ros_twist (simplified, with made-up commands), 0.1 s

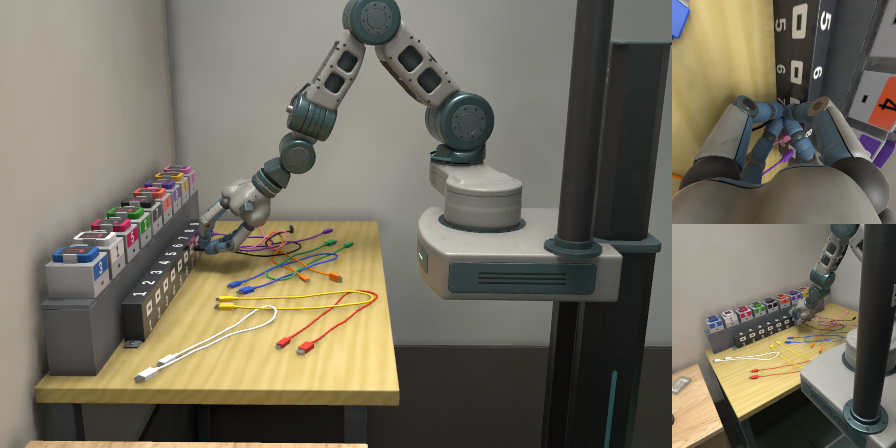R 590 -97 55, 70 2 -71, 52 -70 50, 4, tips 0 -13 156, 10 0 155, 0 10 155, -13 0 156. Base. Camera 267 1257 479, 5 -96 -27, -100 -5 0

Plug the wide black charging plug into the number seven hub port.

twist: {linear: {x: 0.016, y: -0.007, z: -0.009}, angular: {x: 0.00, y: 0.00, z: 0.00}}
gripper: {position: 0.000}
thumb: {thumb_x: 0.000, thumb_y: -0.010, thumb_z: 0.010}
index: {index_x: 0.009, index_y: 0.000, index_z: 0.008}
middle: {middle_x: 0.000, middle_y: 0.000, middle_z: 0.000}
ring: {ring_x: -0.008, ring_y: 0.000, ring_z: 0.010}
cmd_vel: {linear: {x: 0.000, y: 0.000}, angular: {z: 0.00}}
